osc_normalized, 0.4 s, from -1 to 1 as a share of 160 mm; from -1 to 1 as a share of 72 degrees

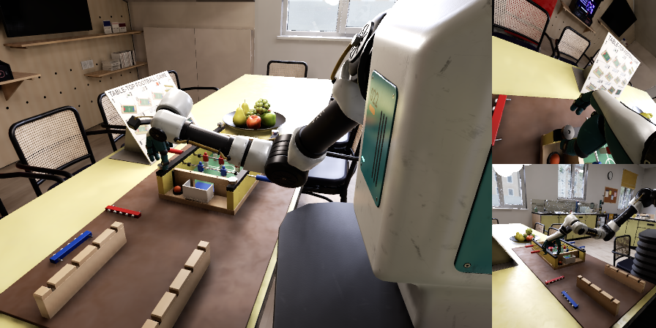R 529 -522 871, 4 -4 -100, 70 -71 5, 57, tips 15 10 124, 24 82 125, 6 82 125, -10 40 66, -21 39 60. Base. Camera 166 289 1286, 11 -89 -45, -99 -13 0

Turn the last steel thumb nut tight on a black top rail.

[0.126, 0.037, 0.001, 0.000, 0.000, 0.000, -0.17, -0.002, 0.007, 0.001, 0.000, 0.000, 0.000, 0.000, 0.000, 0.000, 0.000, 0.000, 0.000, 0.000, 0.000, 0.000, 0.000, 0.000, 0.000]
